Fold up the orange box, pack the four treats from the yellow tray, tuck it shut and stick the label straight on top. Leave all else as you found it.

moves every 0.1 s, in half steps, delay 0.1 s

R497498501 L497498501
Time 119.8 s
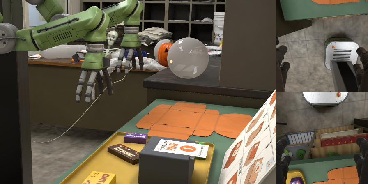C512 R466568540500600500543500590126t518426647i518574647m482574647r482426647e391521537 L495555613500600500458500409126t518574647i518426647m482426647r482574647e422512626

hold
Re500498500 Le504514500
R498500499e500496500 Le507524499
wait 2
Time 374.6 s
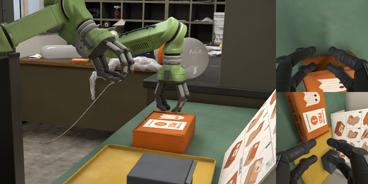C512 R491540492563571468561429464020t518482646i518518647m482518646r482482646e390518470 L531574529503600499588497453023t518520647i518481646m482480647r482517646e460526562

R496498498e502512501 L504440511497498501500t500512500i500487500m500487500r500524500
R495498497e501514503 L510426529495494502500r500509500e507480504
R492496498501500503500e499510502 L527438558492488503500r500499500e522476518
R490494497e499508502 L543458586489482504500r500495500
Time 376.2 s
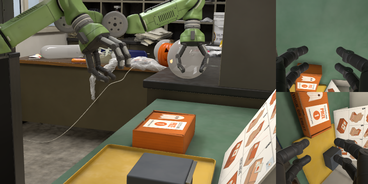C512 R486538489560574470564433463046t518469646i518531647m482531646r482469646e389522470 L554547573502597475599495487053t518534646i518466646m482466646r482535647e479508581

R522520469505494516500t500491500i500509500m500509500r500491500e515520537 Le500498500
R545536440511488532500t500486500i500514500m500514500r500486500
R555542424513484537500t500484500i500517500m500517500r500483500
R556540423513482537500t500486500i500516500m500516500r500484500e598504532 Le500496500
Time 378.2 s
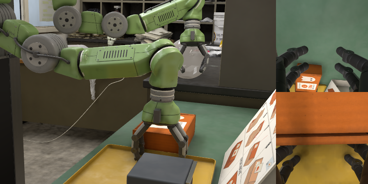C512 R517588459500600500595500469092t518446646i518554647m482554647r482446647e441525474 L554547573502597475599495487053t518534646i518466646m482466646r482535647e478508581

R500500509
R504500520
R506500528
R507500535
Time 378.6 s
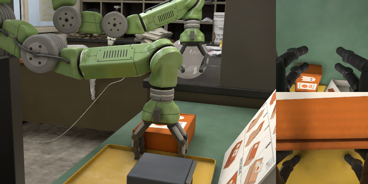C512 R517588461500600500595500469092t518446646i518554647m482554647r482446647e441525475 L553547573502597475599495487053t518534646i518466646m482466646r482535647e478508581

R507500544503498499500
R507500548
R508498551t501499500
R508498551
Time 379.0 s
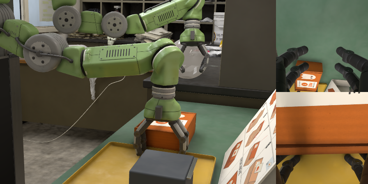C512 R518588468500600500595500469092t518446646i518555647m482554647r482446647e442524477 L553547572502597476599495487053t518534646i518466646m482466646r482535647e478508581

R507500548
R508500546t501499500i500499500
R508498546
R507498548
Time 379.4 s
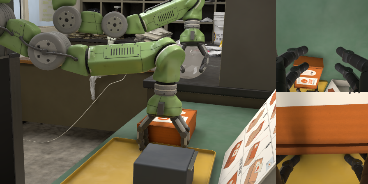C512 R520588477500600500595500469092t518446646i518555647m482554647r482446647e443523480 L553547573502597475599495487053t518534646i518466646m482466646r482535647e478508581

R507500546501496498500
R507500541
R504498533
R503498526
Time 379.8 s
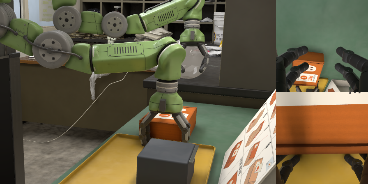C512 R522588485500600499595500470092t519446646i518554647m482554647r482446647e445523483 L554547573502597475599495487053t518534646i518466646m482466646r482535647e478508581

R503498517
hold
hold
R498496499 Lt500497500i500503500m500503500r500497500
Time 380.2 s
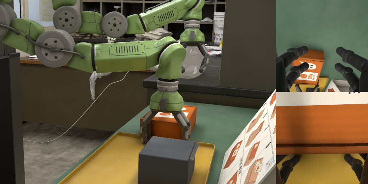C512 R523588488500600499595500470092t519446646i518554647m482554647r482446647e446522484 L554547573502597475599495487053t518534646i518466646m482466646r482535647e478508581

R495490491 Lt500495500i500505500m500505500r500495500
R494464486 Lr500495500
R490438479e495488493 L495500496t500495500i500505500m500505500r500495500
R479428474499500497500e482492491 L480506468504502497500t500496499i500505499m500506499r500494499
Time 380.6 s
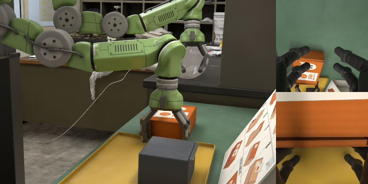C512 R522584487501600500596499471092t519446646i518554647m482554647r482446647e444522483 L554547573502597475599495487045t518530647i518469646m482469647r482531647e478508581

R470428470497500492500 L466514439508504497500t500489497i500516496m500516496r500484496
R459432466495500487500 L455520420510504498500t500498500i500502500m500503500r500497500
R451436465495500484500 L452522412510506498500t500503501i500497501m500496501r500503501
R447438463495500484500 L449522413510506498500t500505502i500493502r500507502
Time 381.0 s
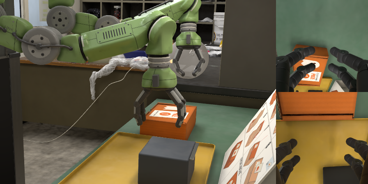C512 R517569481507600498595492471093t519445646i518554647m482554647r482446647e436521481 L548551562503598480599494485026t518522645i518480644m482480645r482520645e472513576

R447442463493500483500 L451524414510506498500m500496501
R445444462494502481500 L456526412512506499500
R441446462494502479500 L461528412511506501500
R436448462493500479500 L469530409509508500500
